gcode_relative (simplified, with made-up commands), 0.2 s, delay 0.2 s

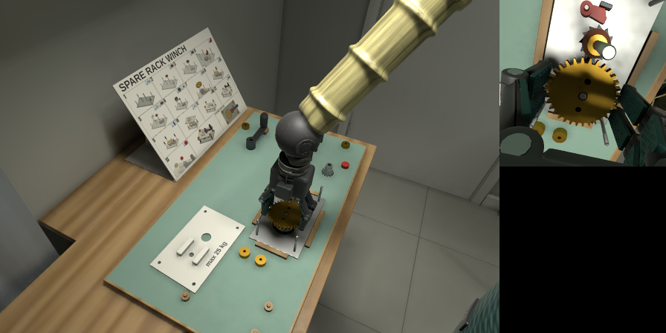R 584 5 77, 0 0 -100, -96 -29 0, 81. Camera 308 439 701, 49 -54 -69, -73 -69 2

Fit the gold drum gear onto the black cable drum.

G91 G1 X-0.1 Y-0.6 Z-5.0 A0.0 B0.0 C0.0 S72.0
